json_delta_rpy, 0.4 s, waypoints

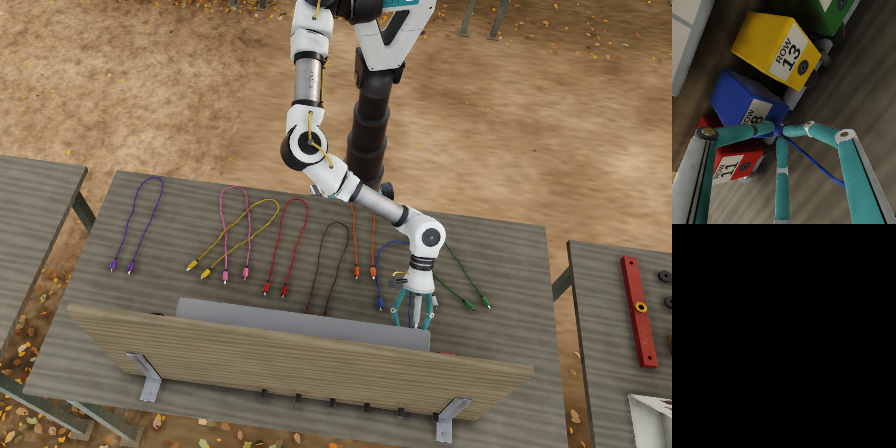R 786 -112 103, 66 -23 -71, -67 24 -70, 12, tips 0 -22 200, 7 1 197, -8 2 197. Base. Camera 1186 -473 1426, -50 16 -85, 23 97 5

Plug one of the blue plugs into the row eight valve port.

{"arm": {"position": {"x": -3.9, "y": 0.9, "z": -2.0}, "rotation": {"roll": -0.2, "pitch": -0.8, "yaw": -0.5}, "grip": 0.09, "thumb": {"thumb_x": 0.0, "thumb_y": -0.9, "thumb_z": -0.9}, "index": {"index_x": -17.2, "index_y": -1.8, "index_z": -6.2}, "middle": {"middle_x": 18.5, "middle_y": -3.6, "middle_z": -6.8}}, "base": {"forward": -0.1, "left": 0.8, "turn_left": 0.0}}
